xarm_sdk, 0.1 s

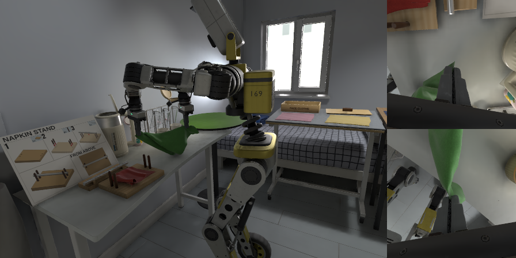R 333 -96 914, 0 0 -100, 70 -72 0, 2. L 527 84 916, 5 -2 -100, 89 -45 5, 2. Base. Camera -188 1001 1240, 39 -88 -28, -92 -38 -7
right.set_servo_cartesian([333.4, -95.7, 914.0, 179.9, -0.1, 44.1])
right.set_gripper_position(18)
left.set_servo_cartesian([526.8, 84.2, 915.7, 176.9, -0.6, 63.3])
left.set_gripper_position(14)
base.move(0.0, 0.0, 0.0)

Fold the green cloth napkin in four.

right.set_servo_cartesian([324.0, -112.0, 946.0, 179.4, 1.6, 54.1])
right.set_gripper_position(17)
left.set_servo_cartesian([485.8, 99.3, 947.7, 179.3, 0.3, 69.3])
left.set_gripper_position(6)
base.move(0.0, 0.1, 0.0)
